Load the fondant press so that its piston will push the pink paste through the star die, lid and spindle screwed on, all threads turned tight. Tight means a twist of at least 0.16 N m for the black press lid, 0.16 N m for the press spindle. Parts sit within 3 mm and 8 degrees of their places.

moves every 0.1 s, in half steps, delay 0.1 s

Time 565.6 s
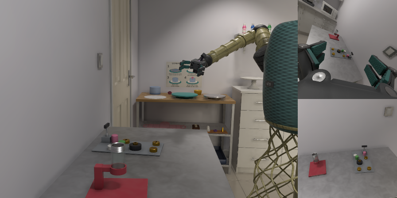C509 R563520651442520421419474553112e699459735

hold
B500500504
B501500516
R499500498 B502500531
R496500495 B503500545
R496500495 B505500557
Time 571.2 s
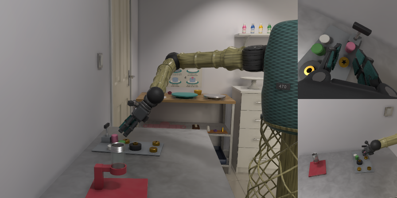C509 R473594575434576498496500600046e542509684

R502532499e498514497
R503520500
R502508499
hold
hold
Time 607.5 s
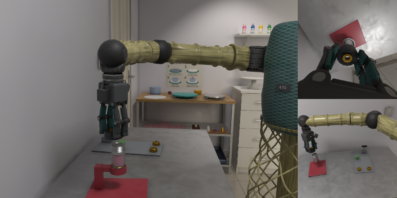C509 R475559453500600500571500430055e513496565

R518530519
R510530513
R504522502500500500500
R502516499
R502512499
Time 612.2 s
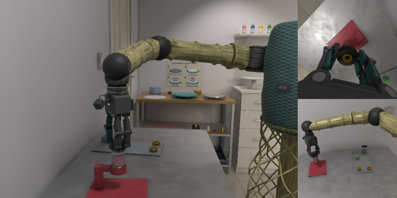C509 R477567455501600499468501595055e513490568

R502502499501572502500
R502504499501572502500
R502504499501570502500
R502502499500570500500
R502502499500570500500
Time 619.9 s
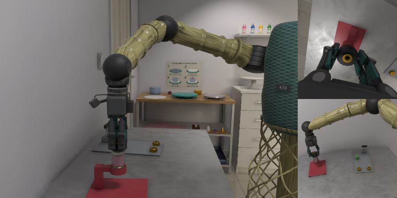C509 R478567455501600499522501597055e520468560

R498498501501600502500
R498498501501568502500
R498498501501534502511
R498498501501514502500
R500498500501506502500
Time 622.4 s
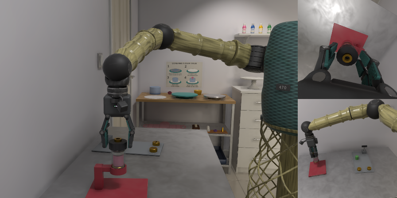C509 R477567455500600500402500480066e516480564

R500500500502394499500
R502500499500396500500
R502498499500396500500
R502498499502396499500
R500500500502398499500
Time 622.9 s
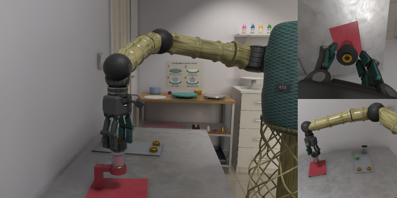C509 R477567455500600500464500407066e515484565

R500502500500398500500
R503500500500400500500
R502498499500400500500
R502498499502400499500
R500502500502426499500
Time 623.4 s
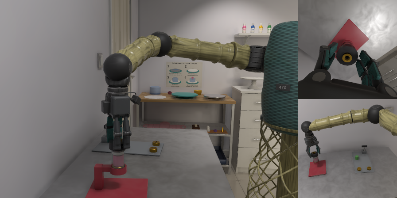C509 R477567455500600500555500417066e514487566

R500500500500458500484
R500498500500482500500
R502498499500494500500
R502500499500502500500
R502500499500508500500
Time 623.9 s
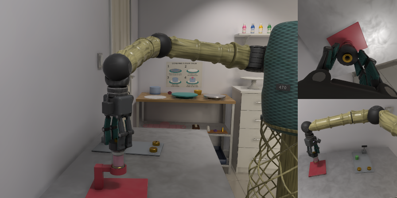C509 R477567455500600500570500429055e514488567

R502500499501538502494e504486499
R502500499500574503500
R502500499498594501500
R502500499500602500500
R502500499500606500500
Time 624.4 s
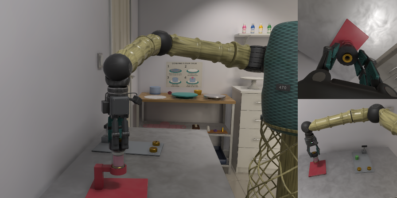C509 R477567455500600500501500400055e514485565

R502500499498604501500
R502500499498604501500
R502500499498604501500
R502500499498604501500
R502500499498604501500
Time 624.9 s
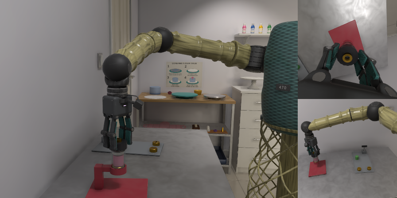C509 R477567455501600501422501437055e515481564

R502500499498604501500
R500500500500604503500
R500500500500604503500e508474497
R499500498500606503500
R499500498500604503500
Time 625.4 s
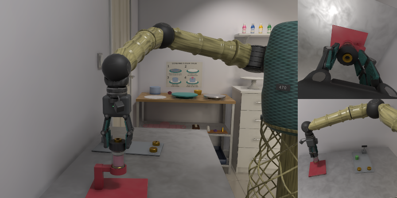C509 R477568455502600500405502531055e517476562

R499500498500604503500
R499500498500604503500
R499500498501604502500
R499500498501606502500
R497500500501604502500
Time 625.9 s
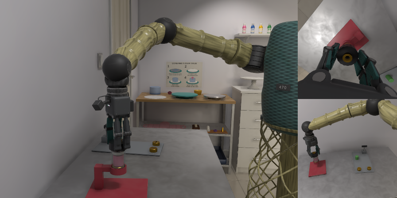C509 R478568455501600499483501599055e519471561

R497500500501604502500
R498500501501604502500
R498500501501604502500
R498500501501586502500
R498500501501550502500
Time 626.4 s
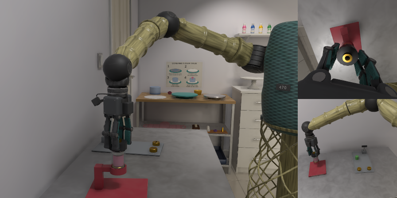C509 R478568455500600499562501579055e522464557

R498498501501524502511
hold
R498498501501502502500
R500500500
R502500499500500500500
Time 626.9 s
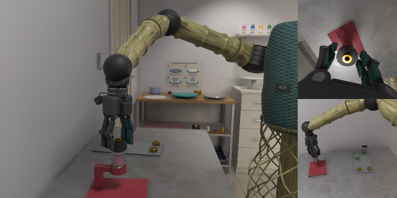C509 R477568455499600500570501571066e522463556

hold
hold
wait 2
R500500500500496500500
R500500500500484500500
R500498500500448500500
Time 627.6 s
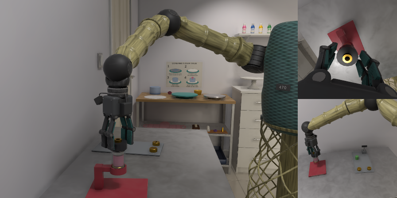C509 R477568455500600499566501575066e522464557

R502498499502414499500
R502500499502398499500e490522510
R502502499500396500500
R502500499500396500500
R501498502502396499500
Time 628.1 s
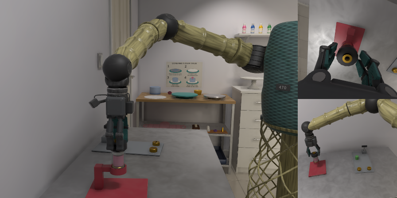C509 R477568455500600499491501600066e519470560

R500500500502396499500
R502502499500396500500
R502500499500396500500
R500500500502396499500
R500498500502396499500
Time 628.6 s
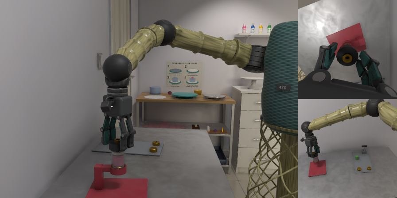C509 R477568455500600500412500547066e517476562

R502500499500396500500
R503502500500396500500
R502500499502396499500e493528508
R500498497502396499500
R500500500500394500500
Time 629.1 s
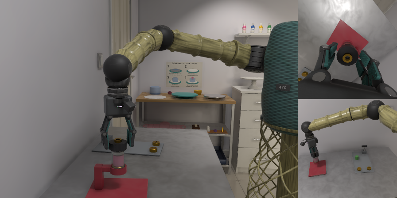C509 R477568455500600501412501452066e515482564

R500500500500396500500
R501500502502396499500
R502500499502398499500
R502500499500400500500
R502500499500400500500
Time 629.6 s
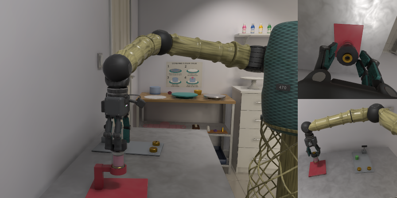C509 R477568455500600500501500400066e514486566

R502498499500400500500
R502498499500402500500
R500500500502424499500e497524505
R500500500502458499484
R500502500500482500500
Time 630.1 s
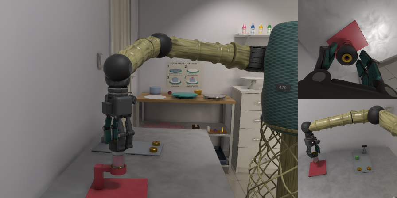C509 R477568455500600500568500426066e513490567

hold
R503500500500502500500
R503500500500510500500
R503500500500540500494
R503500500500578500500
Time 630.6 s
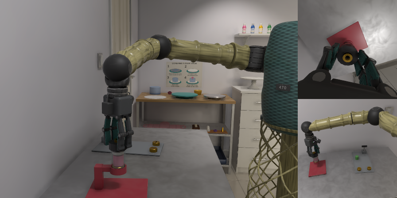C509 R477568455500600500561500421055e513490567

R503500500500600500500
R503500500498604501500
R502500499498606501500
R503500498500606500500
R503500498498606501500
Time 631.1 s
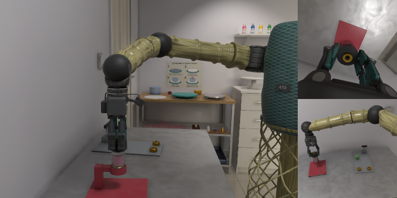C509 R477568455500600501470501405055e514486566

R503500498498604501500
R502500499498604501500
R502500499498604501500
R500500497500606503500
R500500497500606503500
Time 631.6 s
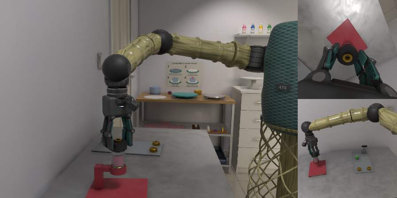C509 R477568455501600501404501473055e515483565

R500500497500604503500
R500500497498604504500
R499500498498604504500
R499500498500606503500
R499500498500604503500
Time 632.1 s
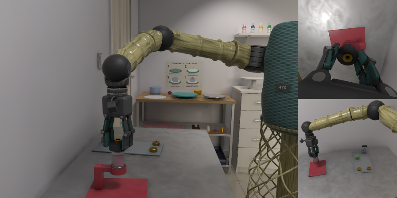C509 R478568455502600499425502566055e516479564

R499500498500604503500
R499500498501604502500e505486491
R499500498501604502500
R497500500501596502500
R497500500501584502500
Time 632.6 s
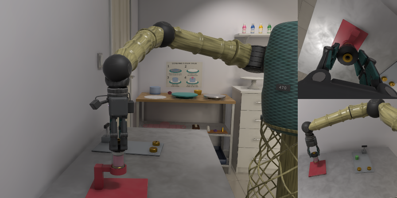C509 R478568455501600499503501600055e517474562

R497500500501572502500
R498500501501562502500
R498500501501550502500
R498500501501538502500
R498500501501530502500
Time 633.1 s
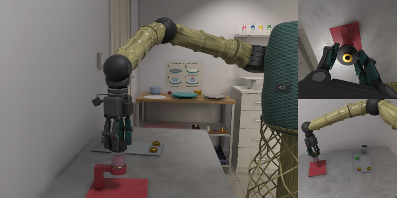C509 R478568455500600499561501579055e519471561

R498500501501524502500
R498500501501514502500
hold
R498500501500502500500
hold
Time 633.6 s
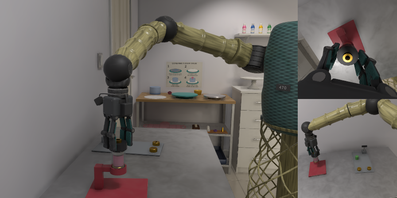C509 R478568455500600499569500572055e519470560

R498500501500502500513
hold
hold
hold
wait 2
R500488500
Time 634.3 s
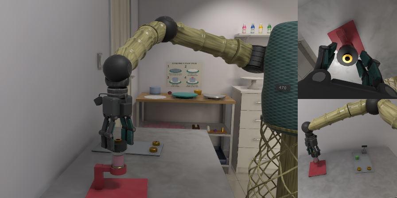C509 R477568455500600499570500572068e519470560

R500476500
R501460502500494500500
R501452507501484502497
R493458533501464502500
R486472564503446500495
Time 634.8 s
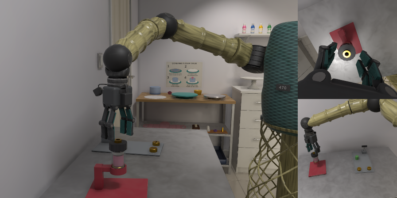C509 R477558458499600500559501581065e519466565

R479488590502446499500
R478496601502456499500
R479502603502464499500
R479504603502466499496
R477506604502464499500
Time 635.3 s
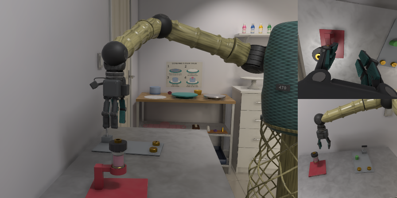C509 R471557484499600500520500598059e515465590

R476506602502462499500
R478508601502458499500
R479506603502456499496
R480506602502456499500
R479506603500454500500
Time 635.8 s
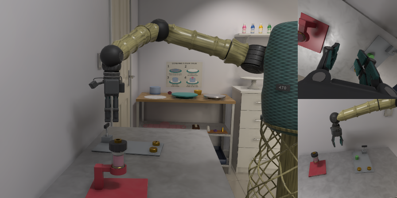C509 R464560516499600500476500597055e516468616

R478508601500454500500e510526591
R478508601502456499496
R478508601502456499500
R478506601502454499500
R480506602502458499500
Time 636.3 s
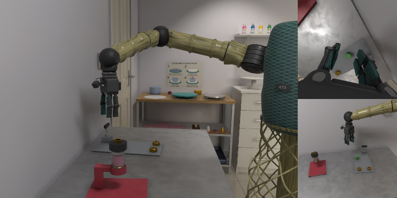C509 R458562544500600499437501578051e520474640

R479508603502462499497
R478512601502464499500
R478518601501462502497
R478526598501454502500
R482532590502448499500
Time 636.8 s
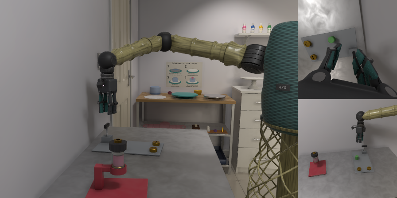C509 R452566569499600499415500552045e527481659

R486538567502448499500
R491540540500454500497
R496532518501466502500
R499520506501480502500
R503508500500490500500
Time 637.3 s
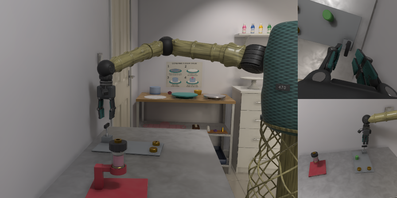C509 R450576580500600499402500518042e529485664

hold
hold
hold
R500506497501502502496
R501514494503502500488
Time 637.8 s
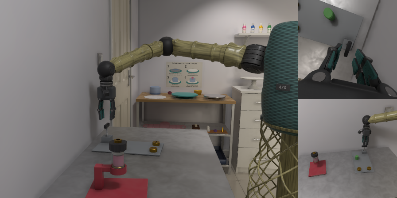C509 R450576580500600499401500517038e529486664

R502526493502502499500e493512491
R502534493500502500500
R500538497
R500534497
R502526499
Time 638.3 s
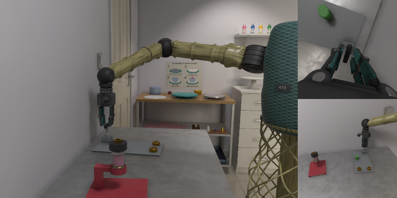C509 R450585579500600500402500518030e527488662

R502516499
R502506499
hold
R502498499500502500478
R502498499
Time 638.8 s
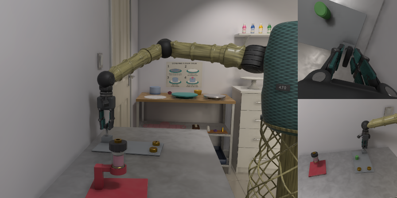C509 R450588579500600500402500519028e527489661

hold
hold
hold
R502498499501500502494
hold
hold
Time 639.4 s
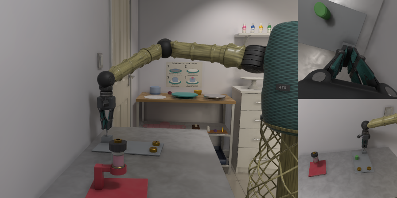C509 R450588579500600501402500519013e527489661

R500488500
R500476500
R503458500
R503448495500498500500
R508442474500490500500
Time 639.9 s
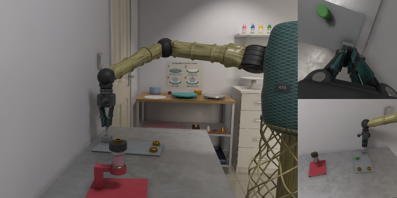C509 R450582579499600500402499519013e528487663

R513446449502482499500
R518452422502482499500
R521456407500486500500
R524458400500486500500
R524462400500488500500
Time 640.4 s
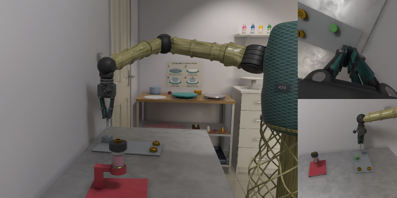C509 R455567558500600501400500504013e523480652

R524466400500490500500
R524468400500488500500e478482433
R524468398500486500500
R524468398500486500500
R524466398500486500500
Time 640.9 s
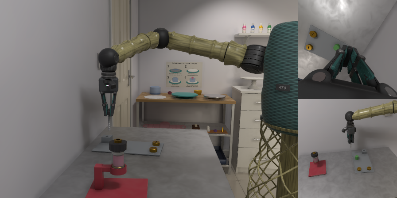C509 R460560534500600501400500493013e517473632

R525466399500486500500
R524466400498486501500
R524466400497486500500
R524468400499486498500
R524468400500484500500
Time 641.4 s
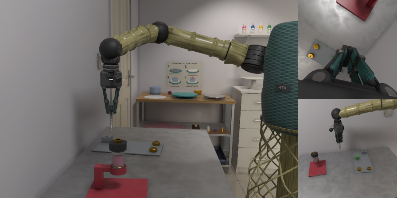C509 R466551506500600501402500480013e515468610

R525468399498484501500
R525468399498486501500
R524468400500488500500
R524470398500490500500
R524476398500488503500
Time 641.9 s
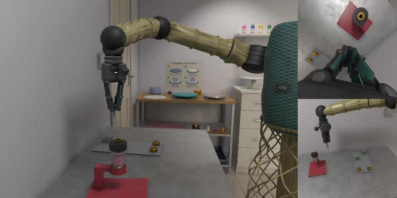C509 R472542479501600501406501467013e516465585

R524480400500486503500
R521490413498486501500
R516502429498484501500
R510512457500486500500
R505516481500490500500
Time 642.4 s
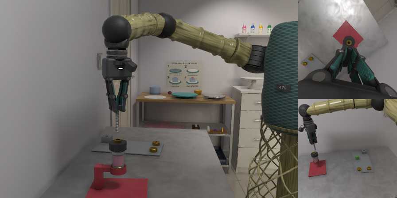C509 R477540455500600501411500455013e519467565

R502510496498494501500
hold
hold
hold
R503504500
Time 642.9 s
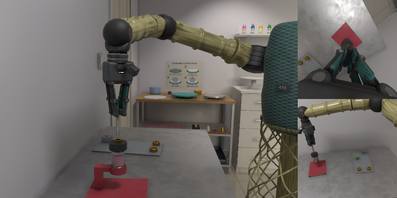C509 R477542454499600500413500451013e518467565

R502510503500500497500
R501512502
R500510500
R502508499
R503506500
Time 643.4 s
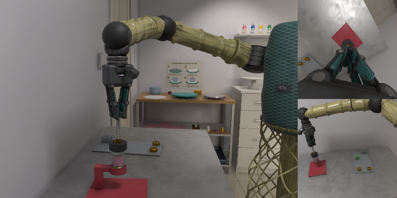C509 R477545454501600500413501451013e518469565

R501504502
hold
hold
hold
hold
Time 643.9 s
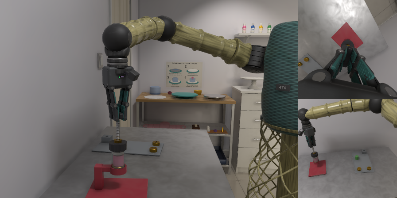C509 R478546455500600500413501451013e518469565

R502500499
R502502499500502500500
R502502499500506500500
R502502499500514500500
R502502499500536500500
R502502499500558500500
